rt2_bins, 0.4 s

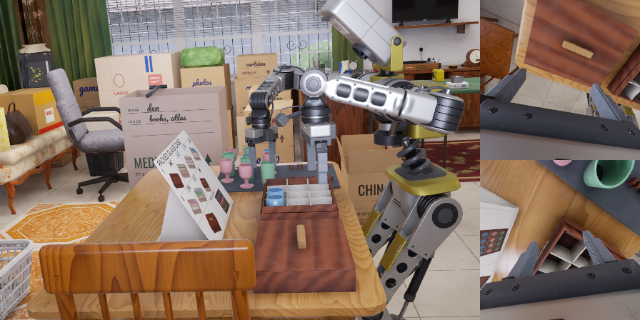R 432 -120 896, 0 0 -100, -82 -57 0, 76. L 377 460 1011, 0 0 -100, -3 -100 0, 110. Base. Camera 643 1634 1354, -7 -97 -25, -99 9 -6

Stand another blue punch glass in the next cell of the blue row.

0 133 56 126 128 128 128 80 128 128 128 128 128 128 0 128 128 128
